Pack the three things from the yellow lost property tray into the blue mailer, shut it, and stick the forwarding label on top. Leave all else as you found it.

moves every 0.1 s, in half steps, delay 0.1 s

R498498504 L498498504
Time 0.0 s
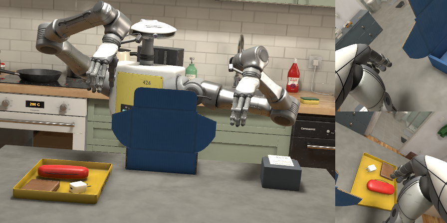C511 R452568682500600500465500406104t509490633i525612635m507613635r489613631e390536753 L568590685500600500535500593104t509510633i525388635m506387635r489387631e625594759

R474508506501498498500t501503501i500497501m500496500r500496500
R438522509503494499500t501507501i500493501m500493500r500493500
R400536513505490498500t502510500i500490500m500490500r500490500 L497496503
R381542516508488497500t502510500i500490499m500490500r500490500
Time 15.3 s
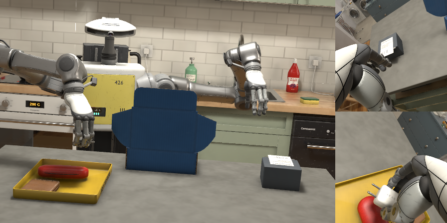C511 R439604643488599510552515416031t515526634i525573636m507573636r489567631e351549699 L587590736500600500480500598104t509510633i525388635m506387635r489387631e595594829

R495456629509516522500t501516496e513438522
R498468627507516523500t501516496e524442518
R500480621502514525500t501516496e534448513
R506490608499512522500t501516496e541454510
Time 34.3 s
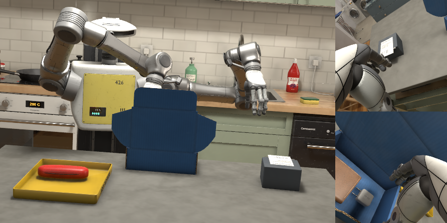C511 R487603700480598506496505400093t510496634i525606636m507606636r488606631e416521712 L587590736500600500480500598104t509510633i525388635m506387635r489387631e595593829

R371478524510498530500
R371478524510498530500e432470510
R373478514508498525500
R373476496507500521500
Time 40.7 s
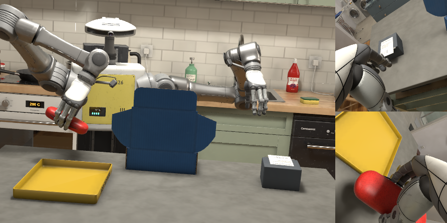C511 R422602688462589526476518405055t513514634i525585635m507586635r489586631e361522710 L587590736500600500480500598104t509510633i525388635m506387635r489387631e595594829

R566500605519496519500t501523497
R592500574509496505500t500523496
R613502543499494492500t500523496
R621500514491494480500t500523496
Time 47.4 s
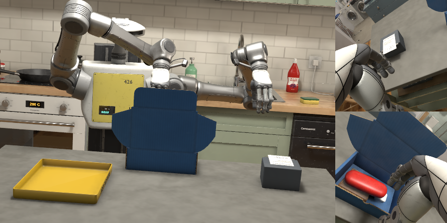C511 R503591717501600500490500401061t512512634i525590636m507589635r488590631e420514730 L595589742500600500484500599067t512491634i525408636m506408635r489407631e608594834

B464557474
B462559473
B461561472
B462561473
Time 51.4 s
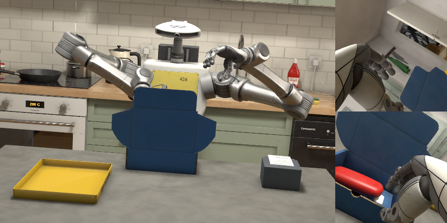C511 R489610713512594469495469405037t514524634i525578636m507578635r488578631e404546786 L543553712455561435571569516056t513485634i525413636m506413635r489413631e643592784

L378494444469514492500
R500498502 L378496444469512490500
L382496440469512490500
L390496439471510491500
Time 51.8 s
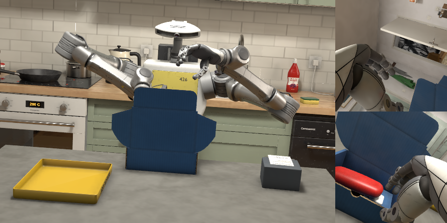C511 R489610713512594469495469405037t514524634i525578636m507578635r488578631e404546786 L519552699451550428575565494056t513485634i525413636m506413635r489413631e624593769

L416498436479506494500
L446500438490502497500
L475498461
L492498487498500500500
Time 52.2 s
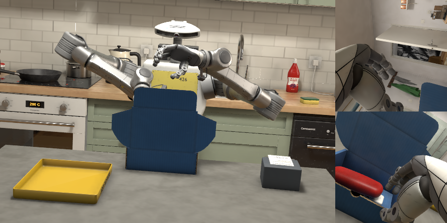C511 R489610713512594469495469405037t514524634i525578636m507578635r488578631e404546786 L501551686449542424578560481056t513485634i525413636m506413635r489413631e608588761

hold
hold
hold
L500498502
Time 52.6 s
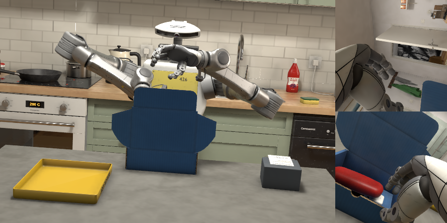C511 R489610713512594469495469405037t514524634i525578636m507578635r488578631e404546786 L500551684449541424578560480056t513485634i525413636m506413635r489413631e606588760

hold
hold
R502498502
hold
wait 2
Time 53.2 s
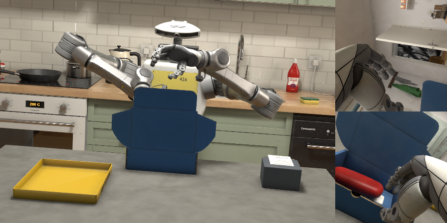C511 R489610713512594469495469405037t514524634i525578636m507578635r488578631e404546786 L500551683449541424578560480056t513485634i525413636m506413635r489413631e606588760

Re495520495
Re484558488
R500500502e476592483
Re476606483
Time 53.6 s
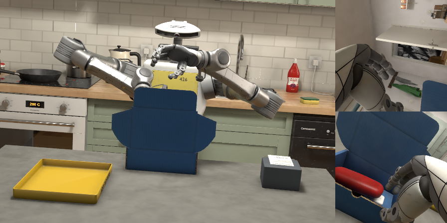C511 R490610713512594469495469405037t514524634i525578636m507578635r488578631e403550785 L500551684449541424578560480056t513485634i525413636m506413635r489413631e606588760

Re484610484
Re494614485
Re502622486
Re512622486
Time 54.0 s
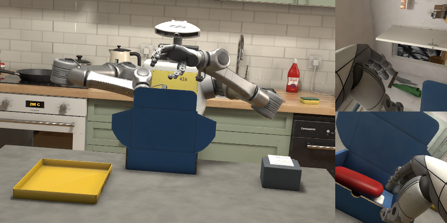C511 R489610713512594469495469405037t514524634i525578636m507578635r488578631e399571782 L500551683449541424578560481056t513485634i525413636m506413635r489413631e607588760

Re523626489
Re533628492
Re544626495
R502500502e556626497
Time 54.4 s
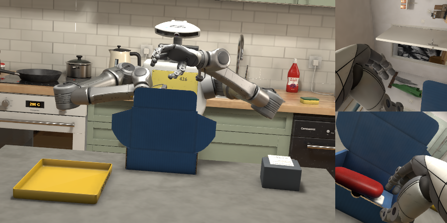C511 R489610713513594469495469405037t514524634i525578636m507578635r488578631e403596780 L500551683449541424578560481056t513485634i525413636m506413635r489413631e607588760

Re568622500
Re581614502
Re589604505
Re565568504
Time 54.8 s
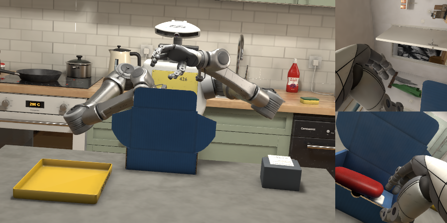C511 R489610713513594469495469405037t514524634i525578636m507578635r488578631e416620780 L500551683449541424578560481056t513485634i525413636m506413635r489413631e606588760

R502498502
R500498502
hold
hold
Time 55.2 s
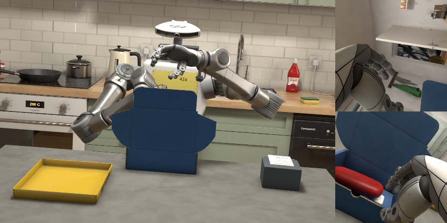C511 R489610713512594469495469405037t514524634i525578636m507578635r488578631e424629781 L500551683449541424578560480056t513485634i525413636m506413635r489413631e606588760

R500518498t501503500i500497500m500498500r500498500 L497502494
R499540494t501506500i500494500m500496500r500495500 L494504487
R499550492m500496500r500495500 L492506481
R499542494t501505500i500494500m500496500r500495500 L489506477
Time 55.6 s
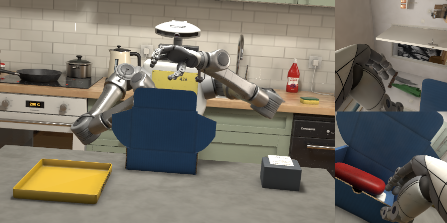C511 R489616712512594469495469405030t515528634i525573636m507575635r488575631e423631782 L499552681449541424578560480056t513485634i525413636m506413635r489413631e606587760

R500524498t501505500i500494500m500496500r500495500 L491506475
Ri500494500m500496500r500495500 L491506475
Rt501504500i500494500m500495500r500495500 L491506479
Rt501505500i500494500m500495500r500495500 L492506483
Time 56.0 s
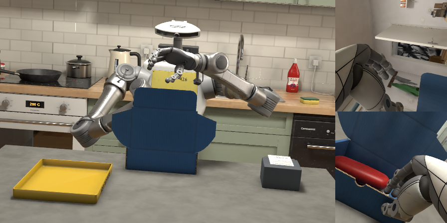C511 R489620711512594469495469405018t516534634i525566636m507570635r488568631e423635785 L497554675449541424578560480056t513485634i525413636m506413635r489413631e602586759

Ri500494500m500495500r500495500 L494502487
Rt501505500i500494500m500495500r500495500 L495504491498500500500
Rt501504500i500494499m500495500r500495500 L498522496496500502500
Rt500500499i500495499m500495500r500495500 L501538506495500505500
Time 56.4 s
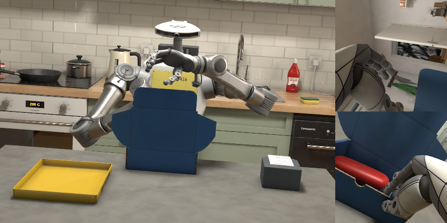C511 R489620711512594469495469405006t517539635i525559636m507563635r488562631e423635785 L496555672449540424578560480056t513485634i525413636m506413635r489413631e600585758

R500498502t500499500m500495500r500495500 L503534528497500504500
Ri499499500m500495500r500496500 L504516552
Rt500502500i499499500m500501500r500496500 L502516564
Rt501507498i499496498m500500499r500496500 L500518564500500502500
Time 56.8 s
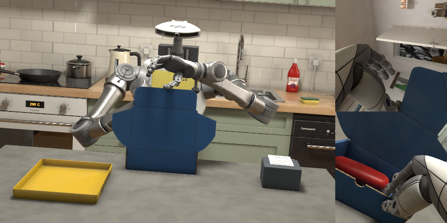C511 R489620711512594469495469405003t516538635i525557636m507557635r488557632e423635785 L497560679449538423577561478053t513482634i525413636m506413635r489413631e603593760

Rt501512496i499493497m500499498r500497499 L501522558495500507500t499504500
Rt501514495i498492496m500497498r500496498 L500524552489502511500
Rt501513495i498492497m500498499r500495498 L502526548488502516500t499505501
Rt501512496i498491497m500498500r501496498 L501528544488502518500
